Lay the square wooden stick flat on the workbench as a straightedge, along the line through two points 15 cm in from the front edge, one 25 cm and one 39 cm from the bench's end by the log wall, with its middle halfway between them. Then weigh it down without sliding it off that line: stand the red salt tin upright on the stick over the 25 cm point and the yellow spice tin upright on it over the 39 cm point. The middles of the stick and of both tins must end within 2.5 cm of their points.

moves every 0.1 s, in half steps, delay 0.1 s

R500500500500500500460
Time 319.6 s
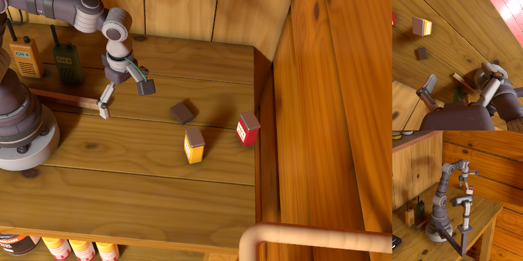C554 R477657383500600500438500422092e430602390

R495504507501498502460
R486512517501494502460
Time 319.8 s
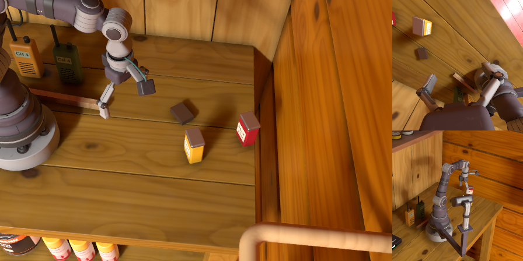C554 R477658383500600500438500422091e430602390

R470528539502486506463
R451544560504478507500
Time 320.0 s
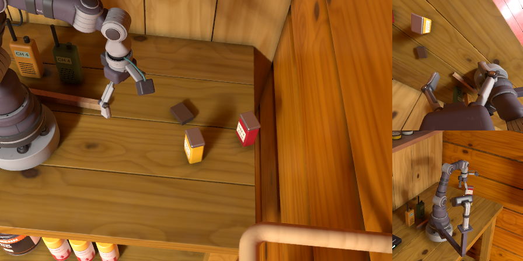C554 R475659385500600500439500421077e429602390

R434558577505472512500
R422564584508470512500
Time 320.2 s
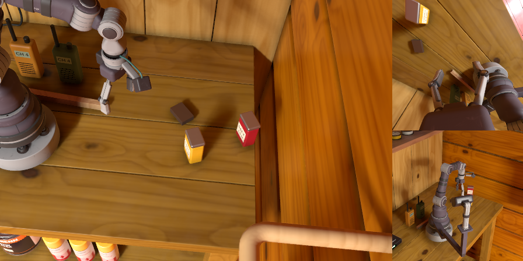C554 R472662390498600501444500417059e428601391

R415568588508468512500
R409570587508468512500
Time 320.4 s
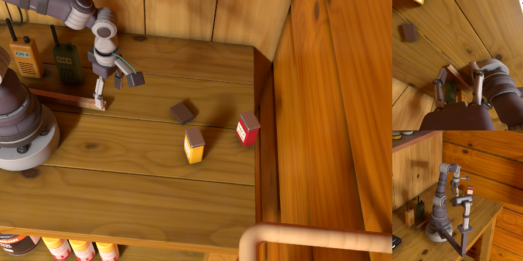C554 R465668397494600502452499412051e426600392

R406572584506466510500
R405572580506468510500
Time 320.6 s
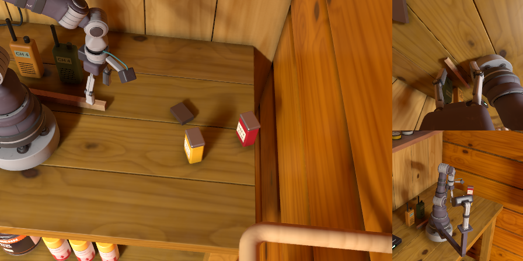C554 R458673404491600503460499408051e424600393

R412570572506470508500
R421564561505474506500
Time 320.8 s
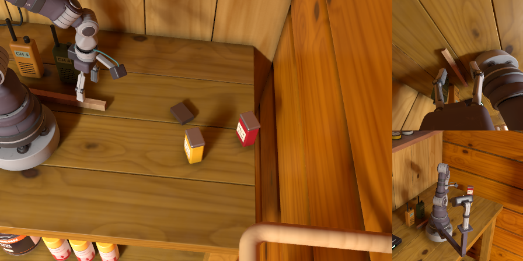C554 R451679410488599504469500405051e424600394

R437554546504480505500
R456540532
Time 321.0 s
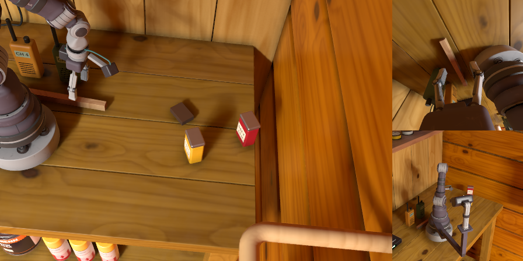C554 R444685415486599504475500403051e426600396

R474526519503492500500
R486514509
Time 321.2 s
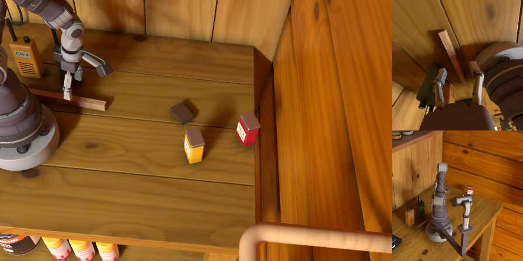C554 R441687417486599504478500402051e428601397

hold
R498502501500500500500
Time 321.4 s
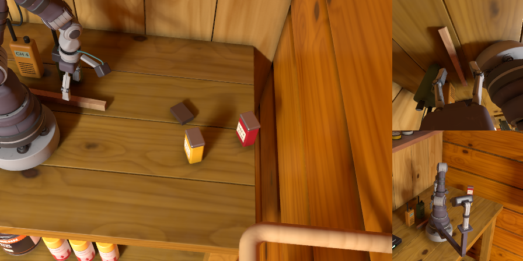C554 R440689418486599504480501402051e429602398

hold
hold
R494512505500498500500
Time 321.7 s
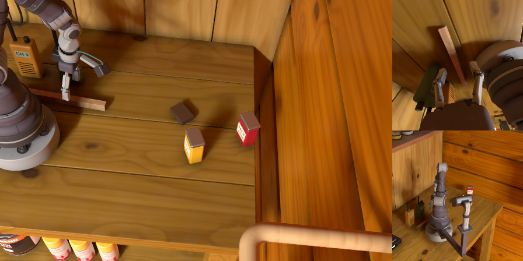C554 R440689418486599504480501402051e429602398

R488526508500496500500
R480546514500494497500
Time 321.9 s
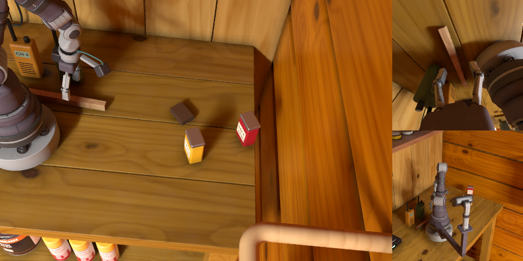C554 R440689418486599504480501402051e429602398

R476562518498494494500
R477564517496494493500e558542538
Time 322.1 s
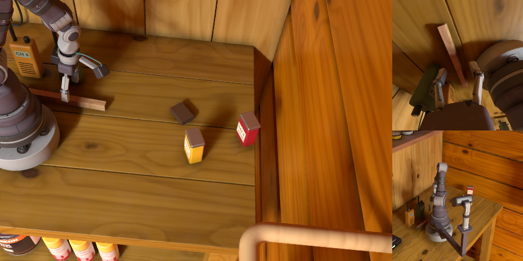C554 R438692419486599504482501402051e432603400

R483558511497496490461e554544533
R491542508497500490500e542538522
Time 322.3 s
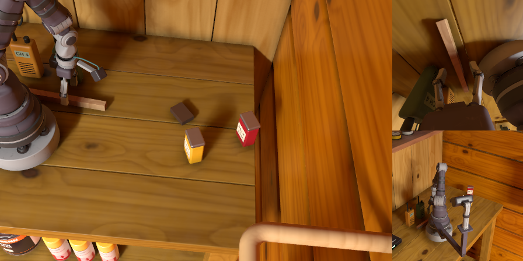C554 R436698421488599502483500401051e436606404

R495530504
R497518503499500496500
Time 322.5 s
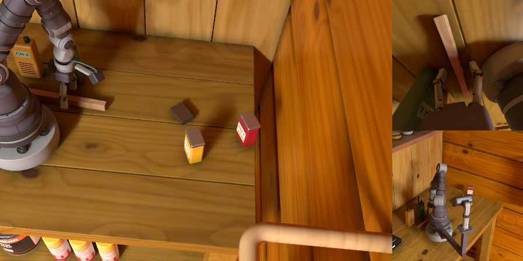C554 R435702421491600501484500401049e440610406

hold
hold
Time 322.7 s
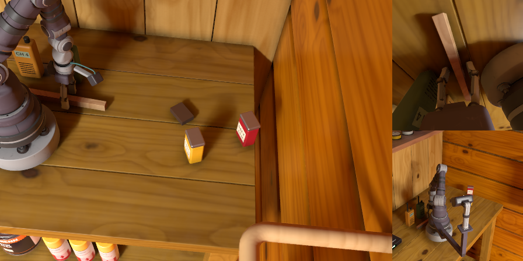C554 R435704422492600501483500401035e442612407

hold
hold
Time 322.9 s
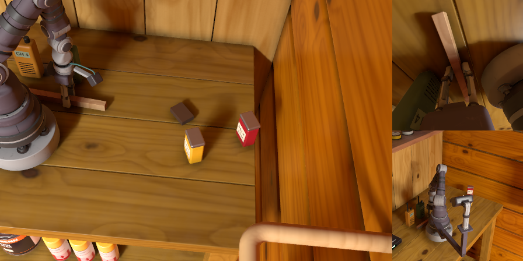C554 R435704422492600501484500401019e442612407

hold
hold
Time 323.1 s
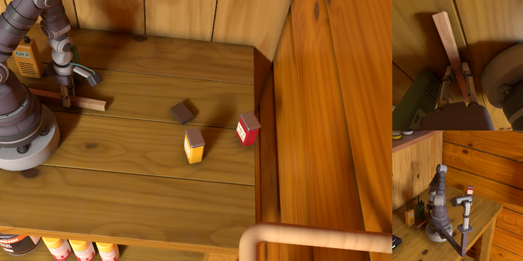C554 R435704422493600501484500401019e442612407

R500486500500500500490
R504468499
R519442489500498503500
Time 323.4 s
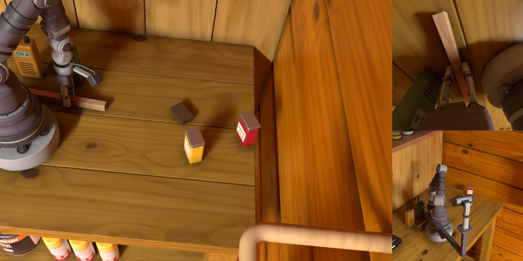C554 R435704422492600501484500401018e442612407

R539426478501496504500
R570426462
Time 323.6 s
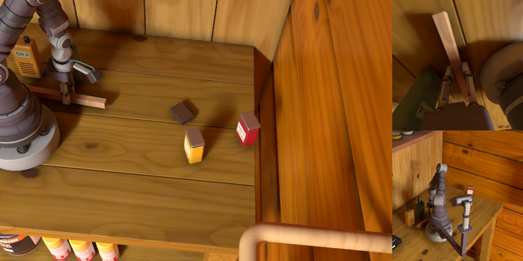C554 R436700422492600501484500401018e439609404

R596438450
R612454437502498499500
